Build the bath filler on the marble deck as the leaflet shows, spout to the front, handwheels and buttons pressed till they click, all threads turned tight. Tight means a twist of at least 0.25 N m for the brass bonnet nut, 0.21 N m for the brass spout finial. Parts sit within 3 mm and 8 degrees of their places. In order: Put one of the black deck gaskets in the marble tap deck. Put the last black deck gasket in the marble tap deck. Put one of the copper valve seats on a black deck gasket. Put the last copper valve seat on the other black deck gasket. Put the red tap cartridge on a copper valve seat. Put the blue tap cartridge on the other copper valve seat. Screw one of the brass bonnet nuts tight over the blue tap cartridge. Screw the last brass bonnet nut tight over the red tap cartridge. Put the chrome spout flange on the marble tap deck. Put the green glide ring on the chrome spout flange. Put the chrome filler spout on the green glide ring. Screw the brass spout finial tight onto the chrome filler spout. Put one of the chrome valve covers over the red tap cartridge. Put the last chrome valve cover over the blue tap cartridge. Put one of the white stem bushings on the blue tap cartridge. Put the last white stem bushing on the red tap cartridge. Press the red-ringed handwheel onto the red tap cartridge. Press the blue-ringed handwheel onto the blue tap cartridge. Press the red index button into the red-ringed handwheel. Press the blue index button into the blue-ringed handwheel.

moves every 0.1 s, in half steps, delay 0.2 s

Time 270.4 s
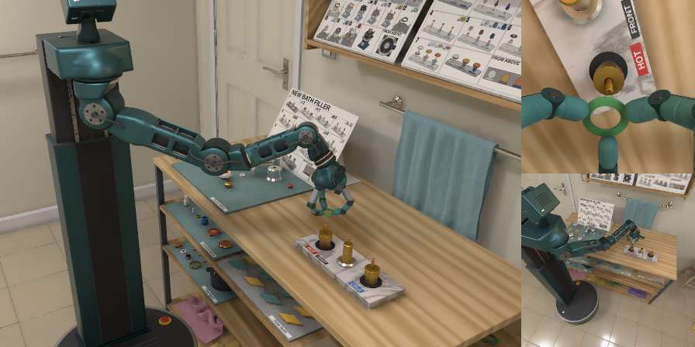C525 R552692591500600500406501534034t500472637i521512636m479512637e472654602

Rt500504499i495495497m505495497 B548500499
R499498501i495495497m505495497 B538500499
Ri495495497m505495497 B522500500
Rt500504498i495495497m505495497
Ri495495497m505495497
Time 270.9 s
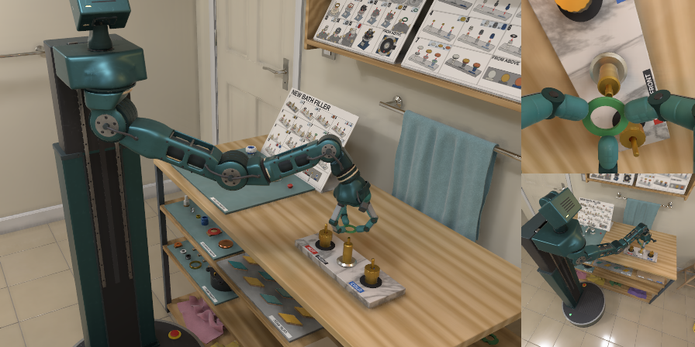C525 R565693570500600500406500535034t500472637i521512636m479512637e484654582

Ri495495497m505495497
Ri495495497m505495497
Ri495495497m505495496
Ri495495497m505495496
Ri496495497m505495496
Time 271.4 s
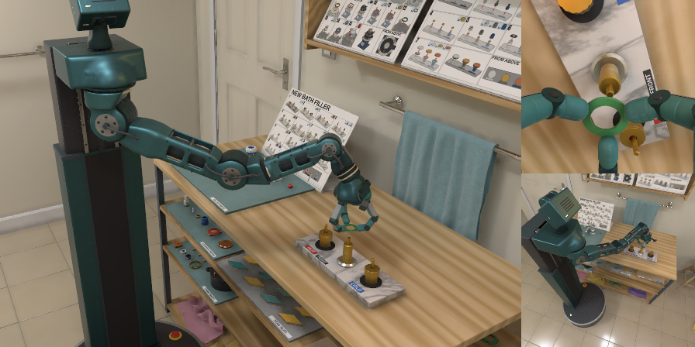C525 R565692570500600500406500535034t500472637i521512636m479512637e485654581

Ri496495497m505495497
Ri496495497m505495497
Ri496495497m505495497
R500502497i496495497m505495496
R499506493500502500500i496495497m505495496
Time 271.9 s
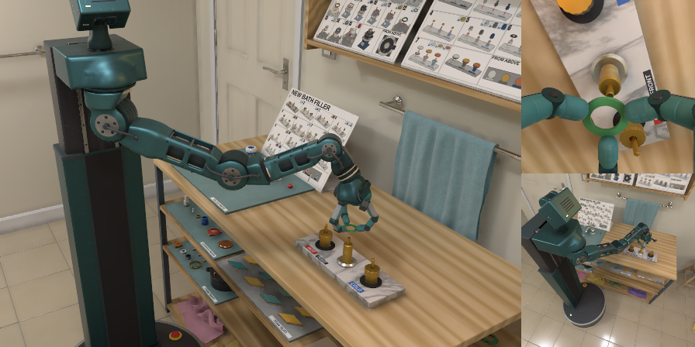C525 R565692570500600500406500535034t500472637i521512636m479512637e485654581

R496512490i496495497m505495496
R497512489500504500500i496495497m505495497
R499510490i496495497m505495497
Ri496495497m505495497
Ri496495497m505495496
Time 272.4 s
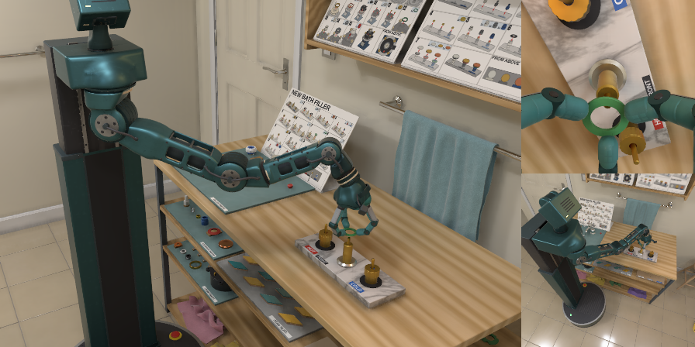C525 R564694568500600500407500536034t500472637i521512636m479512637e485655580

Ri496495497m505495496
Ri496495497m504495496
R500502500i496495497m504495497
R499516499i496495497m504495497
R497530500i496495497m504495497
R497536500i496495497m504495497
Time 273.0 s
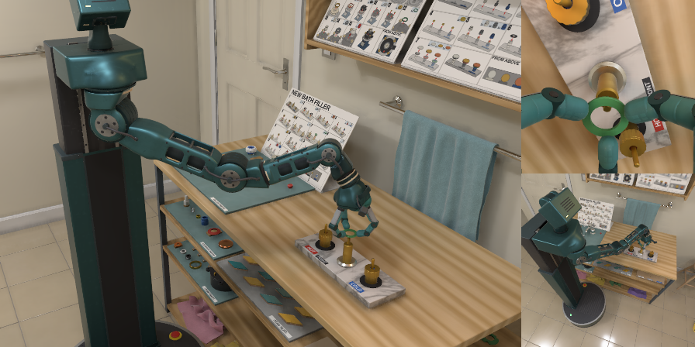C525 R564695568500600500407500537034t500472637i521512636m479512636e485655580

R499532499i496495497m504495497
R500528500i496495497m504495497
R500526500i496495497m504495497
R500534500i496495497m504495497
R500542500i496495497m504495497
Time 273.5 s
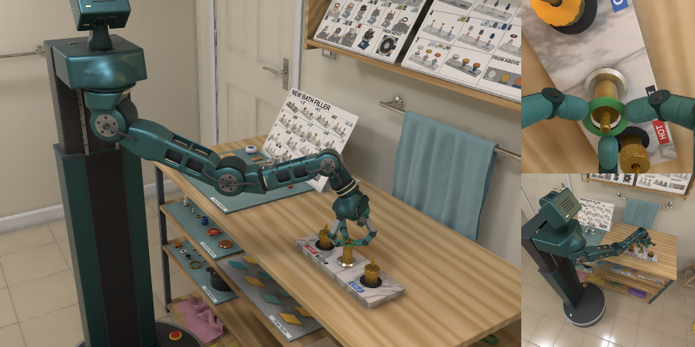C525 R564703568500600500407500537034t500472637i521512636m479512636e483658580

R499546499i496495497m504495497
R500542500i496495497m504495497
R500532500i496495497m504495497
R500520500t500503499i497496498m503496498
Rt500501500i499499500m501499500
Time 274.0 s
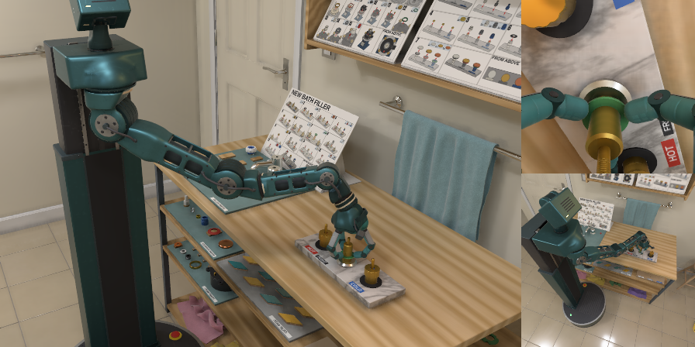C525 R564713568500600500407500536034t500472637i521512636m479512636e482660580

Rt500499500i501500500m499500500
Rt500498500i502501500m499501500
Rt500497500m498501500
Rt500496499i505503500m495503500
Rt500498499
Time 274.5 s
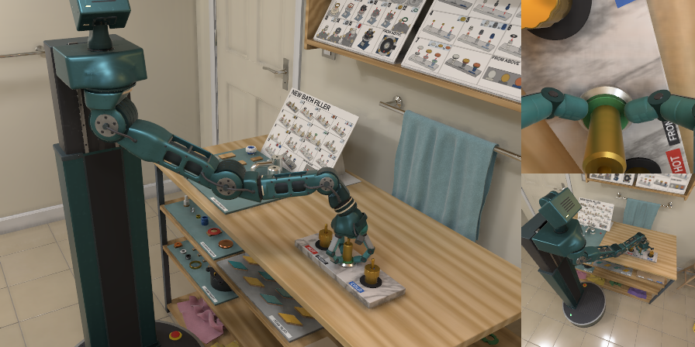C525 R564716568500600500407500537036t500471638i522513636m479512637e482661580

Rt500500499
hold
hold
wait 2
R500484500
R500464500
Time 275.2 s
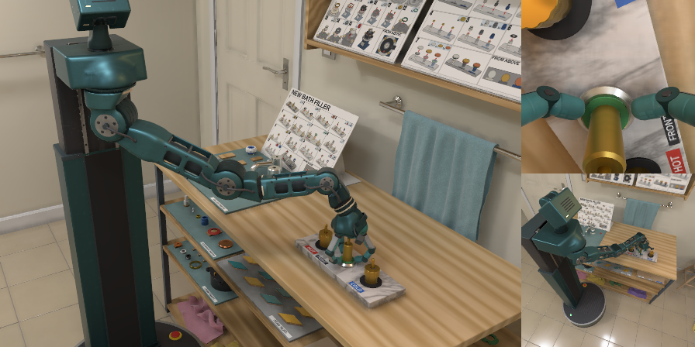C525 R564716568500600500407500537045t500469636i527515636m474515637e482661580

R500438500
R500420500
R500412500
R500420500
R500440500
